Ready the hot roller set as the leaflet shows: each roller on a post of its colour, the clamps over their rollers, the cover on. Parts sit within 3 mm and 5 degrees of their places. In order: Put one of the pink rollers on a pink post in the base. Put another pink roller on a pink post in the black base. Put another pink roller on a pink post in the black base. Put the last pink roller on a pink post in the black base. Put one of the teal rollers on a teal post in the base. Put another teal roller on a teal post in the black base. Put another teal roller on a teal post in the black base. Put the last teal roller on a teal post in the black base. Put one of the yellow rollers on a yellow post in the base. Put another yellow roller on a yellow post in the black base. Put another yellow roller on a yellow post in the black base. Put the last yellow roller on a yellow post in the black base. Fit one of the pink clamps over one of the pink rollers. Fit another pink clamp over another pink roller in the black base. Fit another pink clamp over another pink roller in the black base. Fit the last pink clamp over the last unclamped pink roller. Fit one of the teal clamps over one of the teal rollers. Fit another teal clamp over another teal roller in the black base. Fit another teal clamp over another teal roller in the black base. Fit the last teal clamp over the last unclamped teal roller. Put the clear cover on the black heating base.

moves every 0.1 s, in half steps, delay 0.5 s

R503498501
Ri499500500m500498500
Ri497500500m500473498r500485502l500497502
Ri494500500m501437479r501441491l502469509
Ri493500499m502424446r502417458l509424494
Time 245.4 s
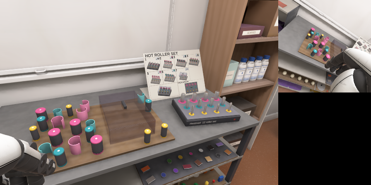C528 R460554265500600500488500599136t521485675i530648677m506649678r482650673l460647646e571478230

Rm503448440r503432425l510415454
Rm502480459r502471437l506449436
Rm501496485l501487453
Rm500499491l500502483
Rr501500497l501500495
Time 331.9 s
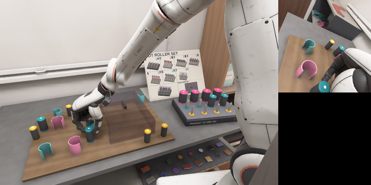C528 R451617385500600500401500513016t521541677i521594678m509561605r486557594l470556584e539485330

Rt502515496m500500495r500500496l501501497
Rm500500496r500500496l500501497
Rm500500496r499501496l500501497
R502494499m500500496r499501496l500501497
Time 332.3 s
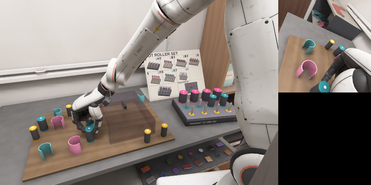C528 R451617385500600500401500513014t521542677i522592678m509561602r486557591l470556582e539485330

R502478499m500500496r500501496l500501497
R502458499m500501496r500501497l500501497
R502434499
R502414499m500502498r499502498l500501499
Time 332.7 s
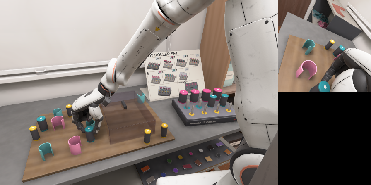C528 R451617385500600500401500513013t521542676i522592678m509561596r486557586l470557577e539485330

R512396504
R530392512
R568424527
R605460543
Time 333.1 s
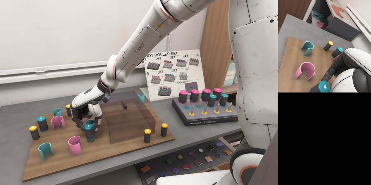C528 R451612385500600500401500513013t521542676i522592678m509562591r486558581l469559573e541484328

R623486551
R625496552
R628502553
R625500552
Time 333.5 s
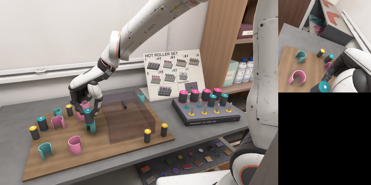C528 R454592386499600501401499513014t521542676i522592678m509564589r486560580l469560572e550480319

R625502552
R625502552
R625502552
R625500552
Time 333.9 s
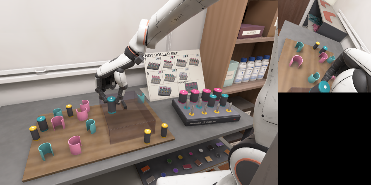C528 R479586396499600501401499513014t521542676i521592678m509564589r486560580l469560572e558478315

R625502550
R625502550
R627502552
R625502552
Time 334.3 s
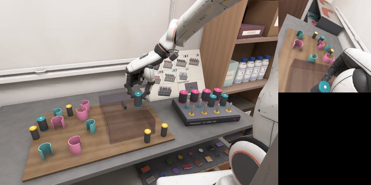C528 R505586407498600500401498513014t521542676i521592678m509564589r486560580l469560572e562478318

R625502552
R625502552
R623502551
R617504547
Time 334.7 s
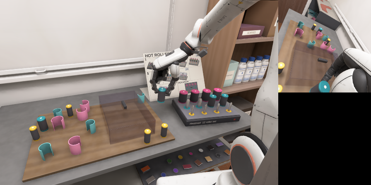C528 R533586419499600500401499513014t521542676i521592678m509564589r486560580l469560572e566480326

R605510543
R584516534
R553524520
R524526508
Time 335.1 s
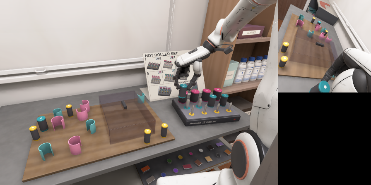C528 R560586430499600500401499513014t521542676i521592678m509564589r486560580l469560572e573485338

R507518502
hold
hold
hold
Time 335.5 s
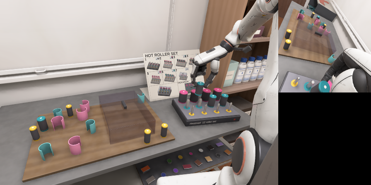C528 R582588439499600499401499513014t521542676i521592678m509564589r486560580l469560572e582492349

hold
hold
R499498496
hold
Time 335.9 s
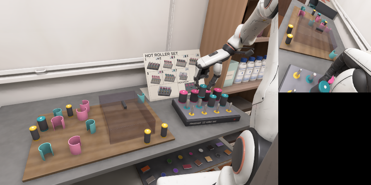C528 R585592441500600499401500513014t521542676i521592678m509564589r486560580l469560572e584494352

hold
R499498498
hold
hold
R500508496
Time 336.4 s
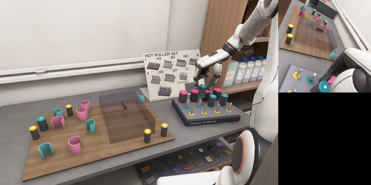C528 R585592441500600500401500513014t521542676i521592678m509564589r486560580l469560572e584494351

R502518495503500501500
R503520497
R501518497
R499524498
R499534498
R499538496
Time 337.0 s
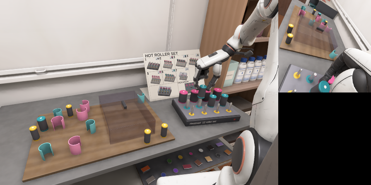C528 R585594440500600500401500513014t521542676i521592678m509564589r486560580l469560572e584494351

R499540496
R499534496
R499524498
R501512497t503515496r500501499
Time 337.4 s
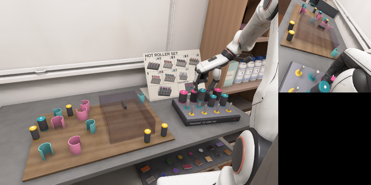C528 R586599441500600500401500513014t521542676i521592678m509564589r486560580l469560572e585495353

hold
hold
R499498498
Rt502511497i502489497
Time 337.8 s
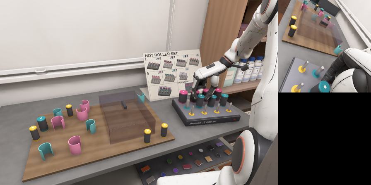C528 R585608440500600500401500513014t521542676i521592678m509564589r486560580l469560572e586497355

Rt500504499i500496499
Rt500499500i500501500
Rt500499500i500501500
Rt500498500i500502500
Rt500498500i500502500
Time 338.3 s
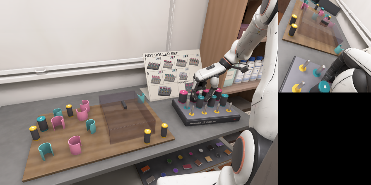C528 R586609440500600501401500513014t522542676i521592678m509564589r486561579l469560572e586497356

Rt500498500i500502500
Rt500497500i500501500m500499503r500499502l500499502
R499496498m500499508r500496504l500500504
R499480498m500497510r500498508l500498505
R495460498t500498500i500502500m499499508r500499506l501497508
R471444492t500498500m499501505r500500504
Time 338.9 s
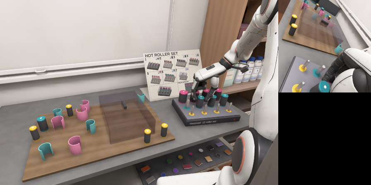C528 R585609440500600501401500513019t521539677i521596678m509564589r486561579l469560572e586497356

R441440486m499502505r500500503l501500502
R406456479497502499500m500500503r500500503l501500502
R380482473m500500503r500500503
R368496470500504500500m500500503r500500503
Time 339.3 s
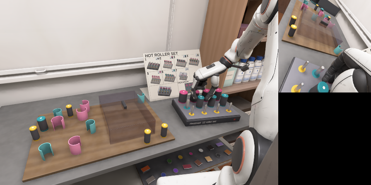C528 R585606441500600501401500513021t521537676i521597678m510561598r486558586l468558577e586497355

R370496469500506500500m500500502r500500503l500499502
R367496468501506502500
R368498470501506504500
R368498470501506504500l501500500
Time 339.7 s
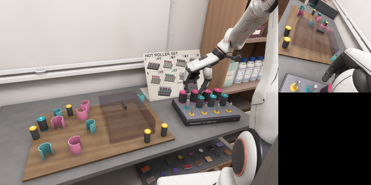C528 R570596437500600500401500514024t521535676i522599678m509562603r486557590l470556582e579491348

R368498470501506502500
R370498469501506502500
R368498470501506504500
R368498470501506504500
